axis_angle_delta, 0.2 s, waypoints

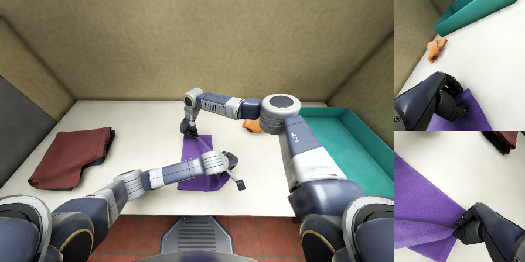R 529 14 44, 0 -48 -88, 0 88 -48, 1, tips 15 36 126, 22 51 126, 3 51 125, -13 47 122, -28 49 109. L 350 -139 15, -3 3 -100, -67 74 4, 32, tips 15 -22 124, 21 -70 125, 4 -68 125, -13 -69 122, -28 -70 109. Base. Head 0 52. Camera 109 0 620, 62 0 -79, 0 -100 0

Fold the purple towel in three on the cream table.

right position: 0.0 0.0 0.0; rotation: -0.99 -0.09 0.13 0.1; gripper: 0.0; thumb: 0.6 4.4 -2.3; index: -0.4 -2.4 -1.2; middle: 0.2 -1.1 -0.6; ring: 0.0 0.0 0.0; little: 0.0 0.1 0.0
left position: -0.2 0.3 -0.1; rotation: 0.88 0.46 -0.11 0.2; gripper: 2.5; thumb: 0.0 -0.3 0.0; index: 0.0 0.4 0.0; middle: 0.0 0.5 0.0; ring: 0.0 0.5 0.0; little: 0.0 0.5 0.0
base: 0.0 0.0 0.0
